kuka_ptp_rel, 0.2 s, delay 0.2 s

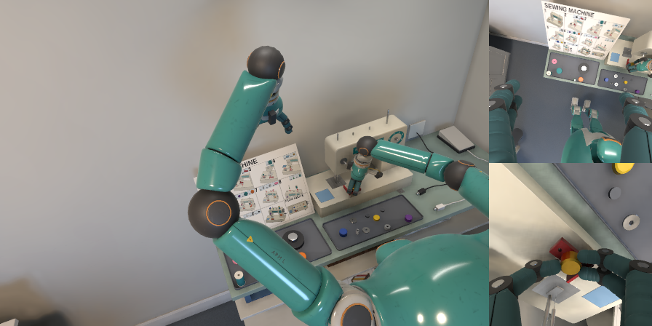R joints 70 35 -48 66 64 -83 -99, 601 -151 74, 13 11 -99, -73 69 -2, 18, tips 0 -19 130, 12 16 131, -12 16 131. L joints 150 70 -91 83 -62 110 -36, 423 230 601, 27 6 -96, 14 -99 -3, 126, tips 0 75 145, 12 -74 147, -12 -74 147. Torso joints 473. Base. Camera -246 401 1136, 75 -13 -65, -30 -94 -17

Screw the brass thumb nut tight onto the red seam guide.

R: PTP_REL {A1 0.42, A2 0.23, A3 -0.93, A4 -0.20, A5 0.58, A6 0.45, A7 1.62}
R: GRIP(18.8)
R: SET_thumb({thumb_x 0.0, thumb_y -7.6, thumb_z 3.1})
R: SET_index({index_x 0.0, index_y 5.7, index_z 3.1})
R: SET_middle({middle_x 0.0, middle_y 5.1, middle_z 2.3})
L: PTP_REL {A1 -0.06, A2 -0.06, A3 -0.02, A4 -0.07, A5 -0.02, A6 -0.03, A7 -0.05}
